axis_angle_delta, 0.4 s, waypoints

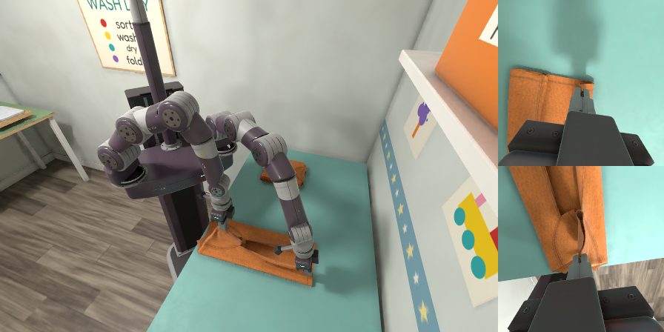R 301 69 905, 0 -1 -100, 68 -73 1, 3. L 584 274 836, 18 19 -97, 68 -74 -1, 4. Base. Camera 841 -118 1662, -68 38 -63, 49 87 0

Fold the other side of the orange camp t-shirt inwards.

right position: -3.4 3.8 -4.2; rotation: 0.99 -0.06 -0.13 0.5; gripper: 0.5
left position: -1.3 1.4 -1.5; rotation: 0.53 -0.80 0.28 0.3; gripper: 0.5
base: 0.1 -0.1 0.0
